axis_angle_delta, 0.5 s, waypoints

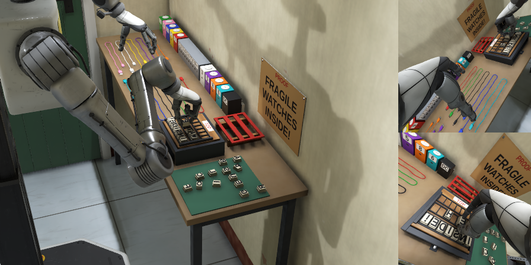R 502 9 113, -7 -1 -100, 100 -2 -7, 11, tips 15 31 134, 16 67 136, 7 48 68, -11 46 60. L 425 360 238, 0 0 -100, -91 42 0, 104, tips 9 10 133, 25 -112 135, 6 -113 135, -11 -113 131. Base. Camera 38 -1388 1048, 29 78 -56, 94 -34 0

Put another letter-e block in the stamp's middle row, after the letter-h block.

right position: 1.2 5.7 -0.8; rotation: 0.71 -0.38 0.59 0.4; gripper: 0.0; thumb: 0.1 0.9 -0.2; index: 0.1 -0.8 -0.2; middle: 0.0 0.0 0.0; ring: 0.0 -0.1 0.0
left position: 0.0 -0.1 0.0; rotation: -0.99 -0.08 0.10 0.1
base: 0.0 -0.1 0.0
